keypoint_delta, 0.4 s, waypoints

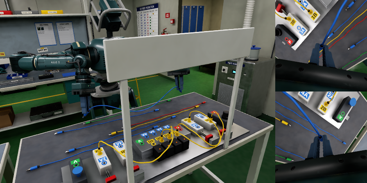R -239 342 674, 1 95 -32, -28 -30 -91, 10. L 218 340 903, 9 98 -18, -83 17 52, 10. Base. Camera 530, -2 36 93, 100 4 0

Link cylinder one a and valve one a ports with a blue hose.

R588478520562477465554488488 L612480502473478430461484447 B500500500
